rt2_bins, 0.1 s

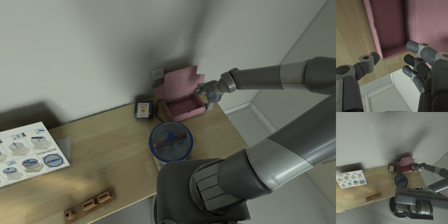R 548 -93 199, 39 19 -90, 91 8 41, 52, tips 0 -39 176, 30 37 178, 0 36 178, -30 37 178. Base. Head -4 57. Camera 10 152 901, 54 -4 -84, -7 -100 0

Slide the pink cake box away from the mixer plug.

0 132 124 122 118 123 143 167 128 128 128 128 128 128 128 128 128 128 128 128 128 128 128 128 128
